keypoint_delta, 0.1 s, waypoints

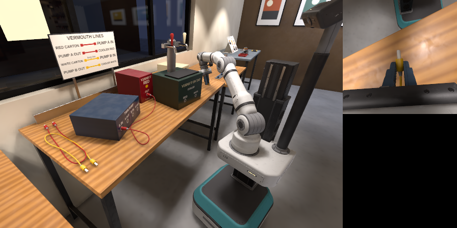R 308 460 1354, 24 93 -28, -81 3 -59, 14. Base. Camera 507, 0 49 87, 100 0 0

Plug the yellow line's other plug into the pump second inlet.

R499498501490500490513499505 B500500500
